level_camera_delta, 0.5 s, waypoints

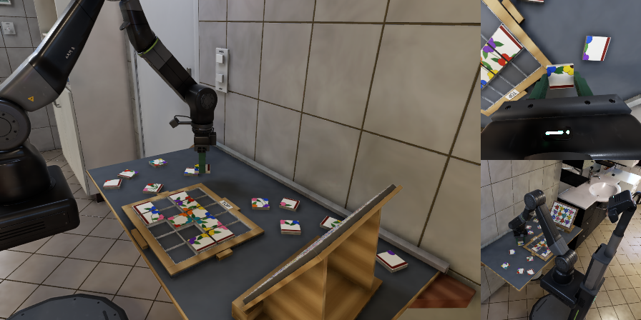R -110 419 911, -1 100 0, -10 0 100, 51. Base. Camera 500, 2 40 92, 100 -4 0

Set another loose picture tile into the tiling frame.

R545512366500450500495 B500500500
